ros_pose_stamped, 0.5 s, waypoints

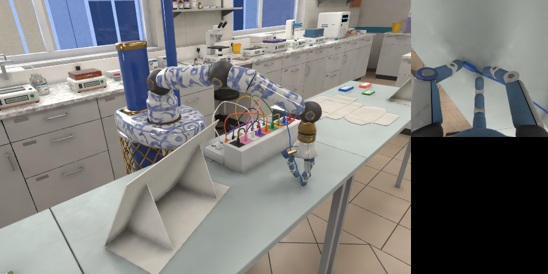R 650 212 24, -1 1 -100, -72 70 2, 33, tips 0 -43 147, 13 8 146, -14 8 147. Base. Camera 1071 -592 593, -70 58 -42, 65 76 -4
pose: {position: {x: 0.6502, y: 0.2122, z: 0.0243}, orientation: {x: 0.389, y: -0.921, z: -0.008, w: 0.005}}
gripper: {position: 0.0332}
thumb: {thumb_x: 0.0000, thumb_y: -0.0429, thumb_z: 0.1466}
index: {index_x: 0.0131, index_y: 0.0079, index_z: 0.1462}
middle: {middle_x: -0.0135, middle_y: 0.0077, middle_z: 0.1467}
base: {forward: 0.0000, left: 0.0000, turn_left: 0.000}

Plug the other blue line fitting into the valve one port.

pose: {position: {x: 0.6501, y: 0.2118, z: 0.0173}, orientation: {x: 0.388, y: -0.922, z: -0.007, w: 0.004}}
gripper: {position: 0.0335}
thumb: {thumb_x: 0.0000, thumb_y: -0.0431, thumb_z: 0.1466}
index: {index_x: 0.0131, index_y: 0.0080, index_z: 0.1462}
middle: {middle_x: -0.0136, middle_y: 0.0078, middle_z: 0.1466}
